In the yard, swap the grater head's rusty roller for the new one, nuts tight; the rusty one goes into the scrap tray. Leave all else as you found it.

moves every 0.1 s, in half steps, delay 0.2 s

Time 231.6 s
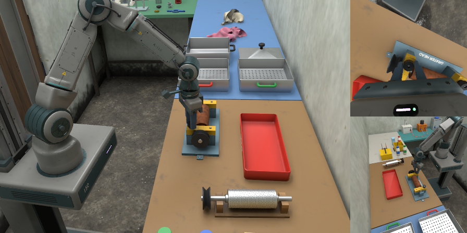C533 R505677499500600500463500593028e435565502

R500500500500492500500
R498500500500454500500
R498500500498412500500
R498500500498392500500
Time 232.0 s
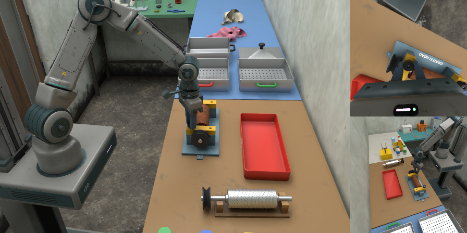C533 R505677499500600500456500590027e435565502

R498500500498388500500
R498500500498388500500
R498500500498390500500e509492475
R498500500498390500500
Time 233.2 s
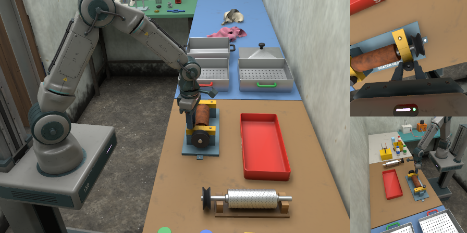C533 R505677499500600501479500402028e442559481

R498502498498388498500
R498502498496388501500
R498502498496390501500
R498502498496390499500
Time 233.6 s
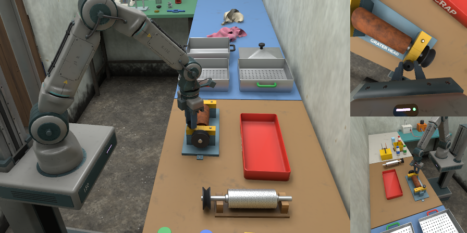C533 R505677499500600501559501419027e445559474

R498502498498388498500
R498502498498388498500e507502481
R498502498498390498500
R498502498498390498500
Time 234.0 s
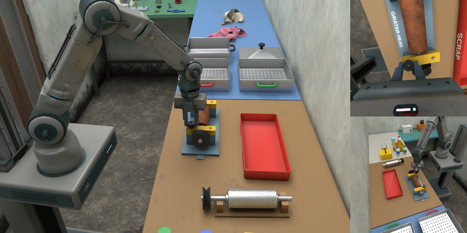C533 R505677499499600501599501489027e447559468

R498502498498390498500
R498502498498388498500
R498502498498388498500
R498502498500390498500
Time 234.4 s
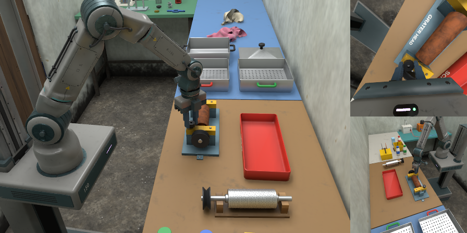C533 R505676499499600500575500566027e450560462

R498502498500390498500
R498502498500388498500
R498502498500396498500
R498502498500436498500
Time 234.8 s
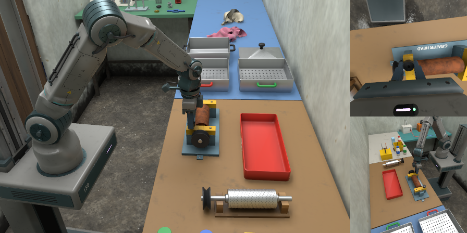C533 R505676499499600500501500600027e453563455

R498502498500478498500
hold
hold
R498502498500500500511
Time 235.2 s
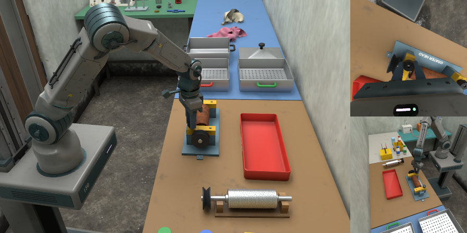C533 R505676499500600500462500593027e455564450

hold
hold
hold
R500500500500526500500
R500500500500570500500
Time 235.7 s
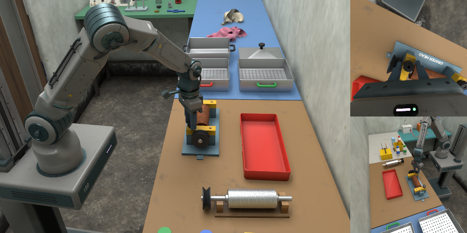C533 R505677499500600500462500592038e455564450

R500500500500602500500
R500500500500610500500
R502500500500610500500
R502498500500612500500
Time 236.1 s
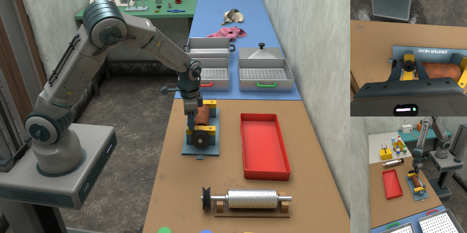C533 R505677499500600500506500600038e453563454

R500498500500612500500
R500498500502610500500
R500500500502610500500
R498500500500610500500
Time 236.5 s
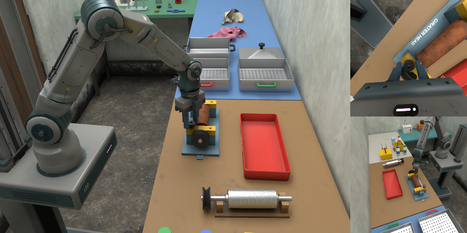C533 R505677499500600500578500562038e450561462

R498500500500610500500
R500500500500612500500
R502500500500612500500
R500500500502610500500
